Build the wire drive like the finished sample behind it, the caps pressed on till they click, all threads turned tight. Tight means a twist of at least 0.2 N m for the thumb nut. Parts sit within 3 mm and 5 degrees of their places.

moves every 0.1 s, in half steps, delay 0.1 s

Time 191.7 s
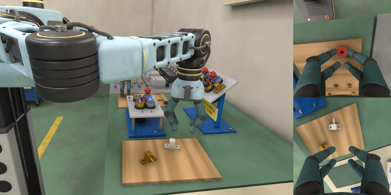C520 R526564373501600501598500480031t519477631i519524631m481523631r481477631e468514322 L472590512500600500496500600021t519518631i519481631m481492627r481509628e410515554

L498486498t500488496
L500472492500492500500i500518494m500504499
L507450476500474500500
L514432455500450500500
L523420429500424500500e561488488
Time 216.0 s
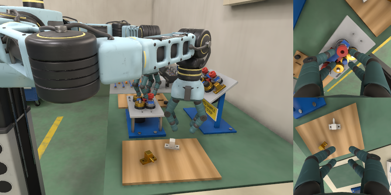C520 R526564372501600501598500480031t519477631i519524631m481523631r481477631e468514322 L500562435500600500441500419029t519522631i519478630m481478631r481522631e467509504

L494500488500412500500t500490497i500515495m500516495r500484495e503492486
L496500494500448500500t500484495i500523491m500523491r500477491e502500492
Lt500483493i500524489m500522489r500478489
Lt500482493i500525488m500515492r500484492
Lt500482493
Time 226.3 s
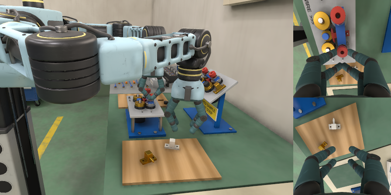C520 R526564372501600501598500480031t519477631i519524631m481523631r481477631e468514322 L503563427499600500600501494018t519518630i519483630m481495626r481505626e468509496

L484498509500582498500e500496508
L490498510500548498500
hold
L498498502500500500500
hold
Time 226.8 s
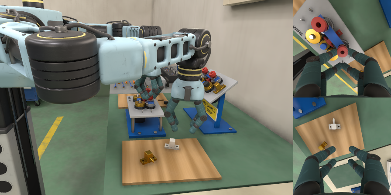C520 R526564372501600501598500480031t519477631i519524631m481523631r481477631e468514322 L501563428500600500586500450019t520518630i519483630m481495626r481505626e468509498

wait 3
Lt499474488i500538476m500524484r500476484
Lt499487495i500520491m500512493r500488493
Lt500501500i500499500m500499500r500501500
Lt500502500i500498500m500498500r500502500
Lt500504500i500496500m500496500r500504500
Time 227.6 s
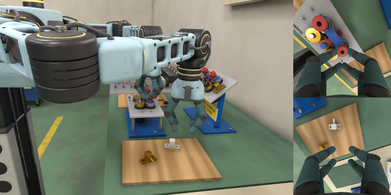C520 R526564372501600501598500480031t519477631i519524631m481523631r481477631e468514322 L501563428500600500588500452021t520519630i519482630m481494626r481506626e468509497

Lt499507500i500493500m500488502r500512502
L496500502t499509500i500492500m500485503r500515503
Lt499504501i500495501m500486504r500514504
Lm500490503r500510503
L498490504m500494502r500506502
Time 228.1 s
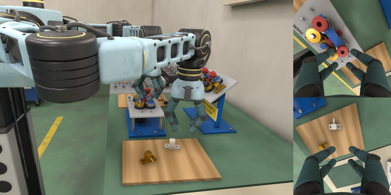C520 R526564372501600501598500480031t519477631i519524631m481523631r481477631e468514322 L501563428500600500588500452038t519528631i519474631m481479630r481521630e468509497

L500478506
L507462522500496500500t500499500
L516450547500492500500
L531454583500486500500m500499500
L545468618500480500500
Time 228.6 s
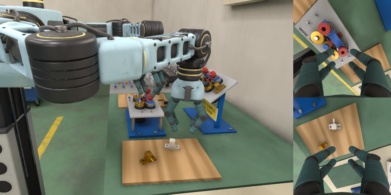C520 R526564372501600501598500480031t519477631i519524631m481523631r481477631e468514322 L503556433500600500589500454037t519526631i519473631m481475631r481526631e467506502

L557492638500478500500
L560514647500476500500e471504575
L558536644502476500500
L556554640502476500500
L553574632502478498500
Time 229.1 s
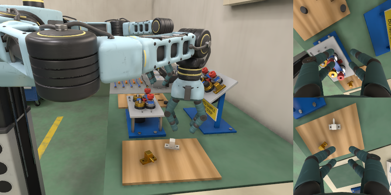C520 R526564372501600501598500480031t519477631i519524631m481523631r481477631e468513322 L515556459500600499595500469037t519526631i519473631m481474631r481526631e462506516

L547592622502480498500
L538604598502484498500
L527610571502488498500
L516596541
L507572520
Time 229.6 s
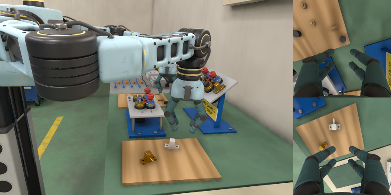C520 R526564372501600501598500480031t519477631i519524631m481523631r481477631e468513321 L525579485499600500599501483037t519526631i519473631m481474631r481526631e458517521

L500542506500498498500
hold
hold
hold
hold
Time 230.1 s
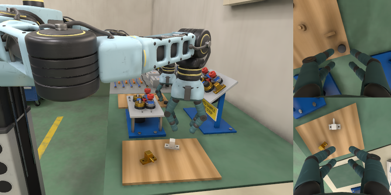C520 R526564372501600501598500480031t519477631i519524631m481523631r481477631e468513321 L526586486500600500599500484037t519526631i519473631m481474631r481526631e458520521

hold
hold
L498500498
hold
hold
L498498500
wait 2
L496508500
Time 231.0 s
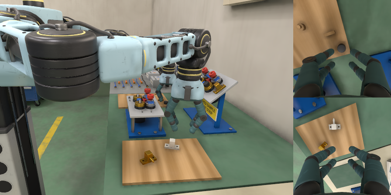C520 R526564372501600501598500480031t519477631i519524631m481523631r481477631e468513321 L526586486500600500599500484037t519526631i519473631m481474631r481526631e458520521

L496518500e502502496
L496526500
L496524502t500494500i500507500m500506500r500494500
L496516502t500488500i500513500m500512500r500488500
Lt500488500i500513500m500512500r500488500
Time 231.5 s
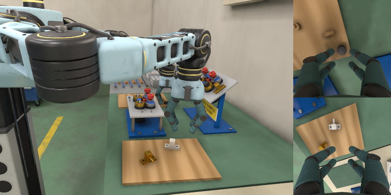C520 R526564372501600501598500480031t519477631i519524631m481523631r481477631e468514322 L526591486500600500599500484026t519521631i519479631m481478631r481521631e458521520

Lt500494500i500506500m500506500r500495500
L498500500t500497498i500507497m500504498r500496498
Lt500493496i500513494m500508496r500492496
L498498500t500490495i500518492m500512494r500488494
L498486500i500516493
